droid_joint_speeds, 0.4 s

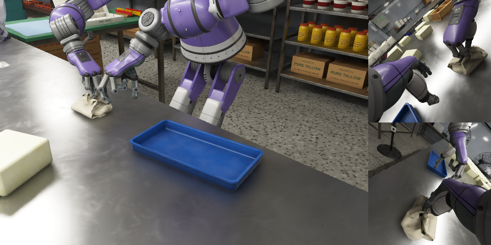R joints 80 30 -73 93 83 -59 -37, 457 14 55, 0 1 -100, 1 100 1, 0, tips 17 40 125, 23 48 125, 8 49 126, -10 43 55. L joints 111 61 -113 126 36 -50 68, 456 165 92, 1 0 -100, -95 32 -1, 63, tips 15 -8 125, 24 -86 125, 6 -85 125, -10 -40 66. Torso joints 447. Base. Camera 944 931 466, -62 -64 -46, -72 69 0

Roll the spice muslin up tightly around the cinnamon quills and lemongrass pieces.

[0.06, -0.05, -0.05, -0.14, 0.09, 0.03, -0.09, 1.00, 0.000, 0.000, 0.000, 0.000, 0.000, 0.000, 0.000, 0.000, 0.000, 0.000, 0.000, 0.000, 0.00, 0.00, 0.00, 0.00, 0.00, 0.00, 0.00, 0.35, 0.000, 0.000, 0.000, 0.000, 0.000, 0.000, 0.000, 0.000, 0.000, 0.000, 0.000, 0.000, 0.000, 0.000, 0.000, 0.000]
